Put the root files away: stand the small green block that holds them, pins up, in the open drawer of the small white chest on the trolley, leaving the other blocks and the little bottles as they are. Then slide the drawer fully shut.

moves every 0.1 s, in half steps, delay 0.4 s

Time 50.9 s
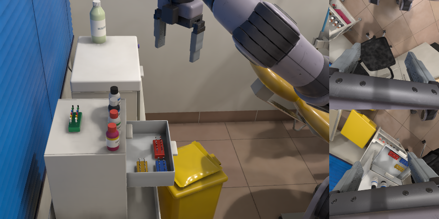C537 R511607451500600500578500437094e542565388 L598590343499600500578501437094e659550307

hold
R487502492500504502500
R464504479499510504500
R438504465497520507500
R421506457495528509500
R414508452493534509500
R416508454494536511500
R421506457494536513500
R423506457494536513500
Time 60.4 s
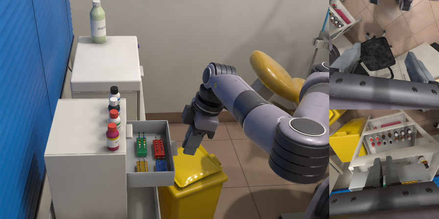C537 R520661423476597498509500400012e556598357 L598590343499600500578501437094e660550307

R435500496499500506500
R430500494499500508500
R429500497499500508500
R431500496501500508500
R443500496501500506500
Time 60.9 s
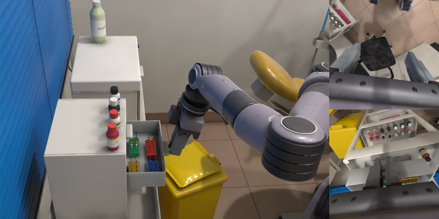C537 R510661422473596497509500400012e553598358 L598590343499600500578501437094e660550307

R459500496501500506500
R473500498
R482500499
R484500500
R486500500498500502500
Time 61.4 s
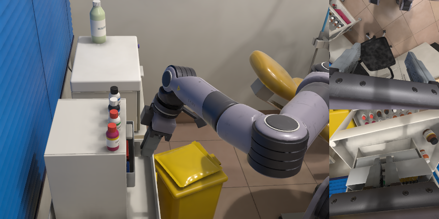C537 R493661421468595497509500400012e548600361 L598590343499600500578501437094e660550307

R492500499
hold
hold
hold
R522490501500500500540
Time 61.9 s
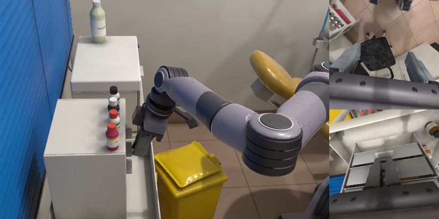C537 R489661421466594497508500400012e546600363 L598590343499600500578501437094e660550307

R545480501500500500540
R557466504500500500540
R555456504500500500540
R551444504500500500540
R545436503500500498540
R537438503500500498540
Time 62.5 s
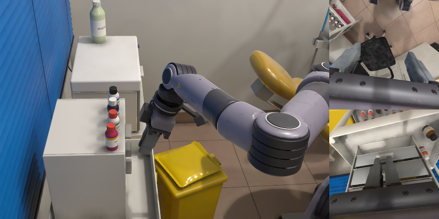C537 R494658421466594497508500400012e548599361 L598590343499600500578501437094e659550307

R527450502500500500540
R514474500500500500516
R504492499
hold
hold
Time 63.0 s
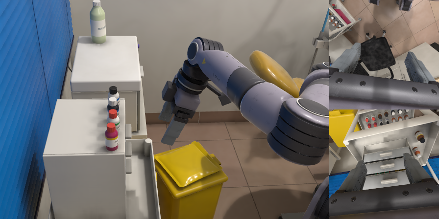C537 R506643422466594497508500400091e555590359 L598590343499600500578501437094e659550307

hold
hold
hold
hold
hold
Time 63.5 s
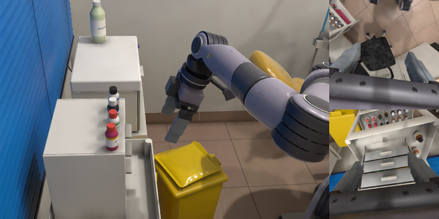C537 R507641422466594497508500400094e556588359 L598590343499600500578501437094e659550307

hold
hold
hold
hold
hold
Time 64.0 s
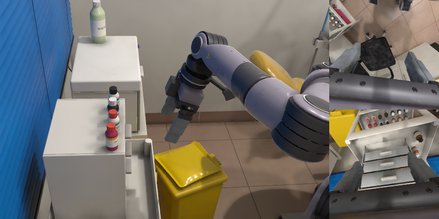C537 R507641422466594497508500400094e556588359 L598590343499600500578501437094e659550307

hold
hold
hold
hold
hold
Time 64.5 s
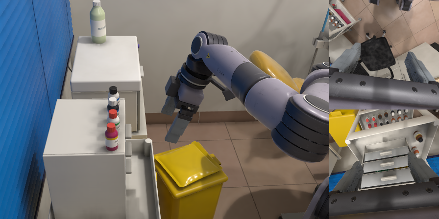C537 R507641422466594497508500400094e556588359 L598590343499600500578501437094e659550307

done
